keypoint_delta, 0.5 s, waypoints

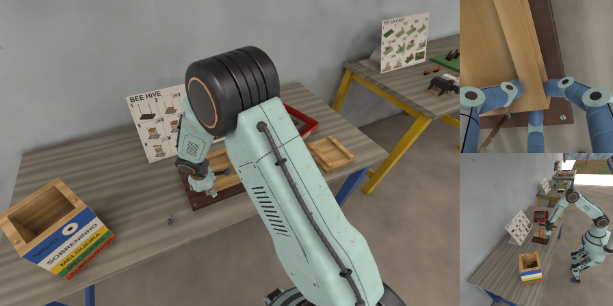R -84 710 471, 10 97 23, -35 25 -90, 22, tips 0 -21 146, 16 8 145, -16 8 145. Base. Camera 1521, 0 74 68, 100 0 0

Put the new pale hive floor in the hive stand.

R500513500493503487503496514t500533478i481481486m522480484 B500500500
